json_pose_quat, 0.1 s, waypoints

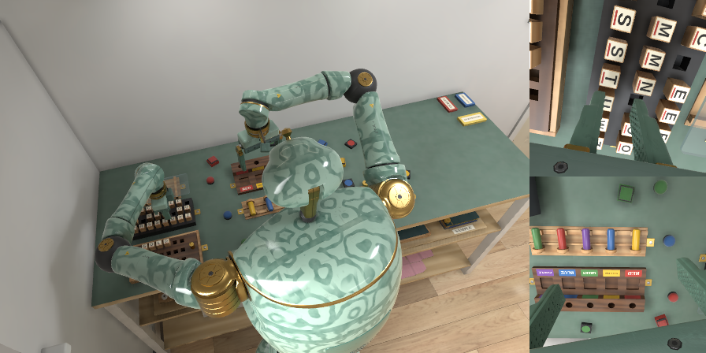R 410 -37 319, 0 0 -100, 0 100 0, 110. L 559 288 75, 0 0 -100, 97 -24 -1, 26. Base. Camera -276 251 1140, 58 -25 -77, -46 -88 -6
{"right": {"position": [0.410, -0.037, 0.319], "rotation": [0.000, 0.000, -1.000, 0.000], "gripper": 0.110}, "left": {"position": [0.559, 0.288, 0.075], "rotation": [0.003, -0.787, -0.617, 0.000], "gripper": 0.026}, "base": [0.000, 0.000, 0.000]}

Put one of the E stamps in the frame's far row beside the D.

{"right": {"position": [0.410, -0.037, 0.320]}, "left": {"position": [0.613, 0.264, 0.069], "rotation": [0.000, -0.788, -0.615, 0.000], "gripper": 0.027}, "base": [0.000, 0.000, 0.001]}
